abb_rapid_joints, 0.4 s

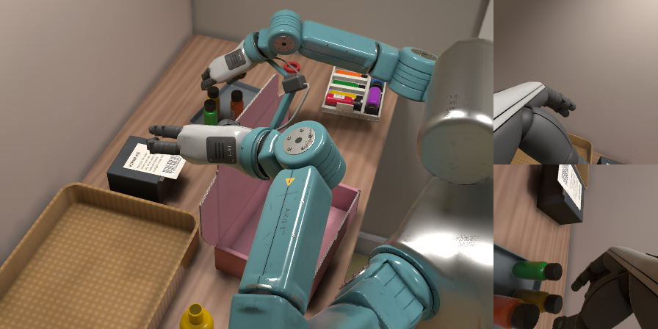R joints 107 9 -66 57 63 -57 -39, 795 -23 116, 57 -18 -80, 30 95 0, 27, tips 15 17 125, 15 76 126, 7 43 74. L joints 46 116 32 139 88 -79 138, 467 295 371, 76 -39 -53, -49 -87 -6, 96, tips 15 12 123, 21 -106 124, 4 -106 125. Torso joints 83. Base. Camera -76 707 960, 52 -49 -69, -68 -74 1
T_ROB_R: MoveAbsJ [106.6,8.9,-66.4,56.8,63.3,-56.7,-39.0], vmax, fine, tool0;
T_ROB_R: g_MoveTo 27.1;
T_ROB_R: Set_thumb [15.0,17.3,124.6];
T_ROB_R: Set_index [15.2,75.5,126.0];
T_ROB_R: Set_middle [6.6,43.3,73.8];
T_ROB_L: MoveAbsJ [46.4,116.3,32.3,139.2,88.1,-78.5,138.3], vmax, fine, tool0;
T_ROB_L: g_MoveTo 96.0;
T_ROB_L: Set_thumb [15.1,11.9,123.1];
T_ROB_L: Set_index [21.2,-105.6,124.3];
T_ROB_L: Set_middle [4.1,-106.1,125.3];
Set_torso [83.5];
Set_base [0.0,0.0,0.0];

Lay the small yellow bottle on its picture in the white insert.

T_ROB_R: MoveAbsJ [105.2,6.1,-66.0,49.7,64.4,-53.3,-44.3], vmax, fine, tool0;
T_ROB_R: g_MoveTo 17.5;
T_ROB_R: Set_thumb [15.0,23.4,124.6];
T_ROB_R: Set_index [15.2,67.5,126.0];
T_ROB_R: Set_middle [6.6,43.5,73.3];
T_ROB_L: MoveAbsJ [46.4,116.3,32.4,139.2,88.2,-78.6,138.3], vmax, fine, tool0;
